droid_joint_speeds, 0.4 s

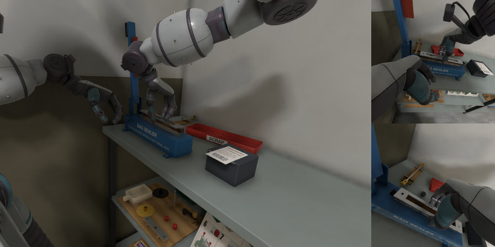R joints 98 1 -117 114 43 -88 126, 469 205 111, 2 0 -100, 100 -3 2, 31, tips 21 29 153, 33 81 154, 9 81 154. L joints -32 15 30 140 66 -66 18, 293 273 107, 6 -71 -70, -98 -19 11, 30, tips 21 -33 153, 30 -83 155, 6 -83 155. Torso joints 554. Base. Camera -27 -439 334, 68 68 -29, 72 -68 10

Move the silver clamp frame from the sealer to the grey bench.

[0.04, 0.03, 0.05, 0.05, 0.04, -0.03, -0.02, 0.86, 0.000, 0.000, 0.000, 0.000, 0.000, 0.000, 0.000, 0.000, 0.000, 0.00, 0.00, 0.00, 0.00, 0.00, 0.00, 0.00, 0.74, 0.000, 0.000, 0.000, 0.000, 0.000, 0.000, 0.000, 0.000, 0.000, 0.000, 0.000, 0.000, 0.000]
